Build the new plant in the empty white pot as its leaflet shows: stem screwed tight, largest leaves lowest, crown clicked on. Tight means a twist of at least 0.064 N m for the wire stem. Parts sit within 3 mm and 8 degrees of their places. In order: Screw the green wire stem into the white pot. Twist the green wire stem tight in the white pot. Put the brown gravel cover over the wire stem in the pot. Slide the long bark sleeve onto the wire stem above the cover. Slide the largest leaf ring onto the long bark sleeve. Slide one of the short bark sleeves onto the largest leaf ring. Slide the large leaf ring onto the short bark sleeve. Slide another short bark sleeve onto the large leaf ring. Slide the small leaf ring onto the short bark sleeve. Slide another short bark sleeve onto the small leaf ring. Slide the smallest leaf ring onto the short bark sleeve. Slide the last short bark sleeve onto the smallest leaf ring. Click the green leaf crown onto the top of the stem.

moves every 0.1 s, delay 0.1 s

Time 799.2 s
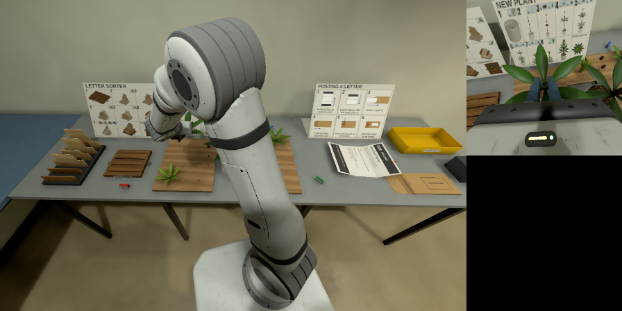C549 R449625397508564577599500490015e493525302

R529463475
R531464475
R534466476
R537468477
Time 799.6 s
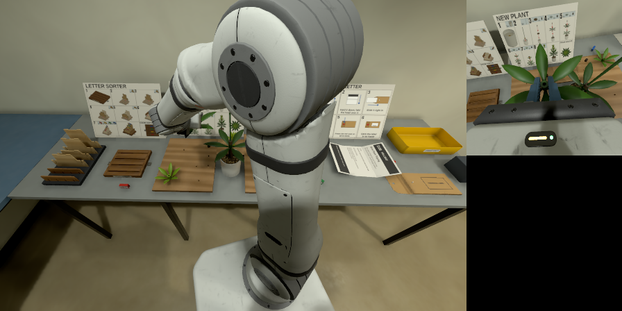C549 R461609386508564577599501490015e509517286

R540472480
R542476483
R539483490
R532490496
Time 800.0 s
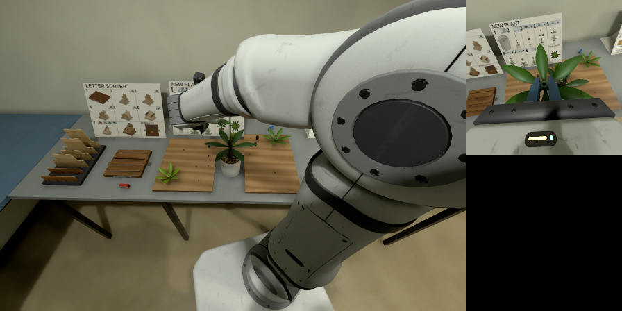C549 R478597378508564577599500490015e526515269

R522496500499501500500
R512498502
R506499502
hold
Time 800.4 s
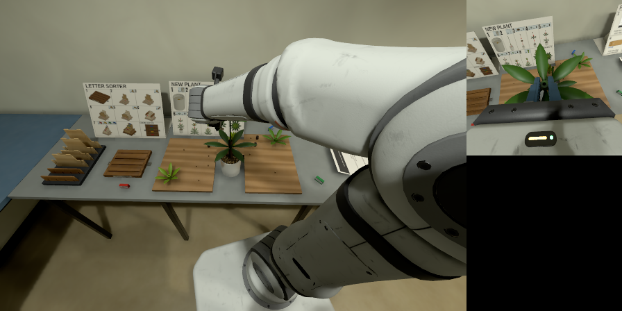C549 R488594377508564576599501489015e530516262

R501500501
hold
hold
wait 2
R503500506
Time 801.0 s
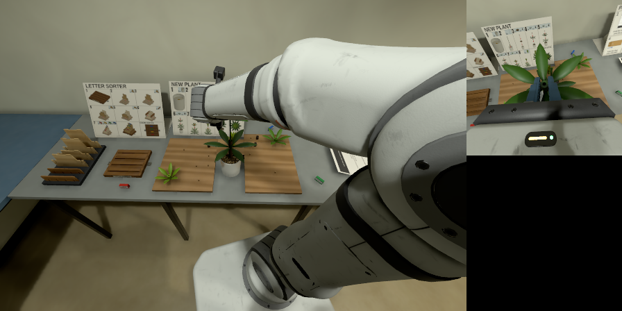C549 R489594377508564576599501489015e530516262

R507500514
R510500521500501499500
R511500524
R511501523
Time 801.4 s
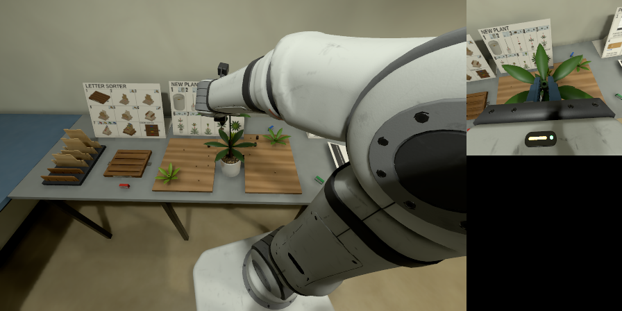C549 R492594384509565576599500488015e528515265

R510501520
R506505512
R502508505
R500511501
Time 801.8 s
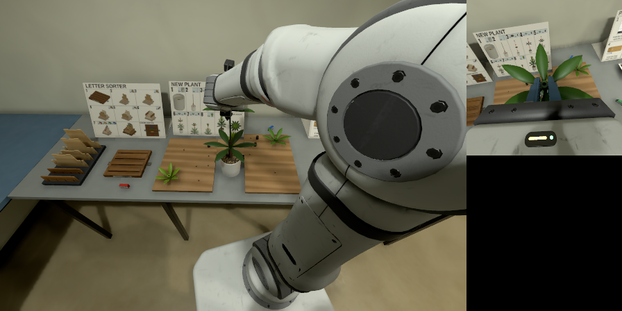C549 R495596390509565576599500488015e525515270

R500514500
R500523500
R500532500
R500540500
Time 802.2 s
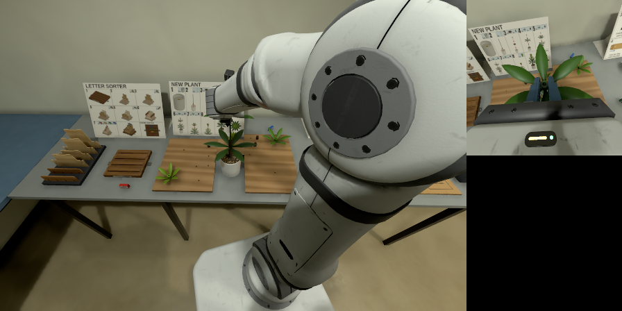C549 R495604391509564576599500488015e523515274

R500544500
R500545499
R500543499
R499535499
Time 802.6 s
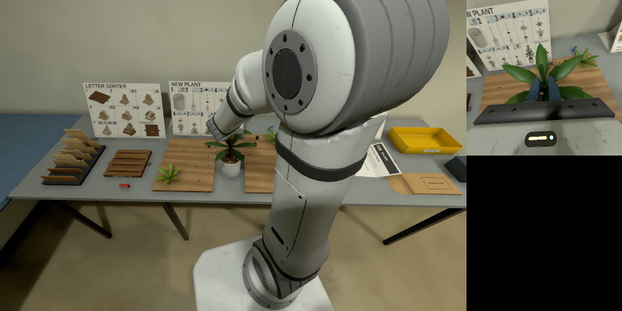C549 R495620391509564576599500488015e517516286

R499527500
R500517500
R500510500500500500510
hold
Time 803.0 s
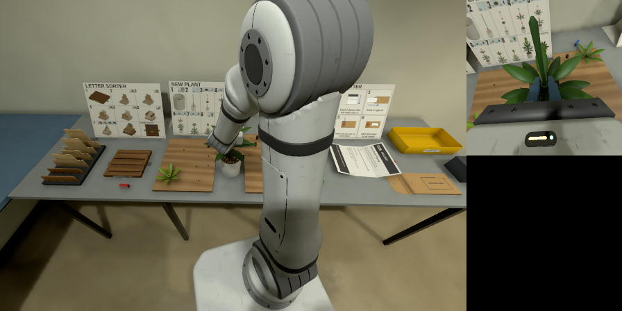C549 R495633390509564576599500488015e512519296

R500501499
hold
hold
hold
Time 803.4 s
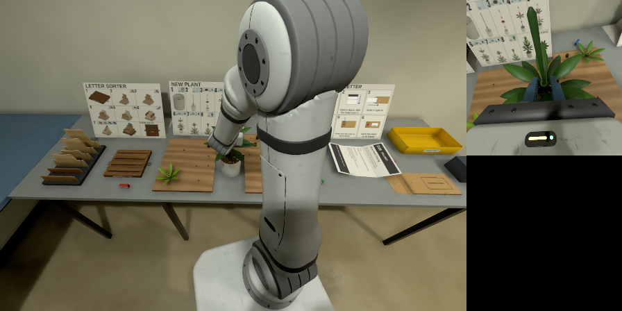C549 R495634390509564576599500488025e512519297

hold
R500495495
R499490489
R495483481
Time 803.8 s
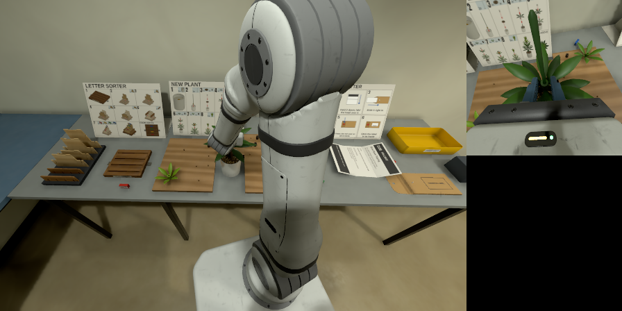C549 R495632389509564576599500488025e512519295

R490479478
R476476483501501500500
R463477491502501500500
R452485500502502500500
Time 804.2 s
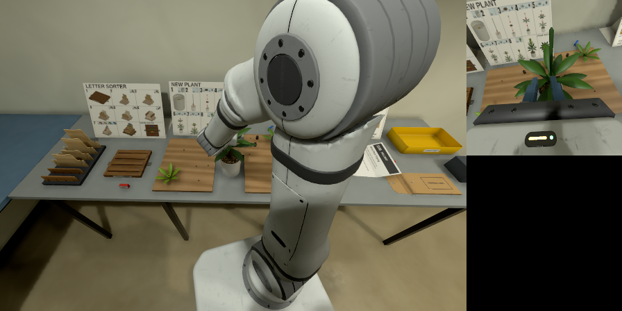C549 R487623382510563577599500487025e515516285

R449494507501502500500
R449504514501502500500
R451512518501502500500
R455519521501503500500
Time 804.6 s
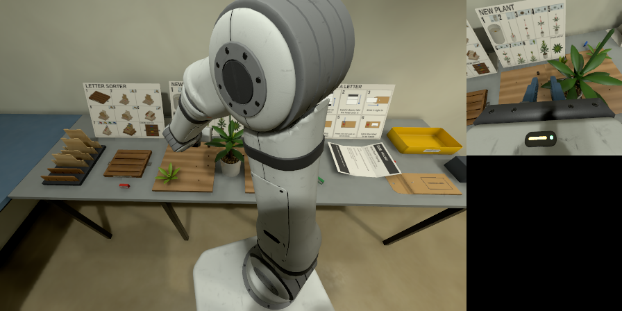C549 R469621384512562578599500485025e506518290

R460525523501503500500
R465531524500503500500
R471536525500503501500
R478540526500503501500
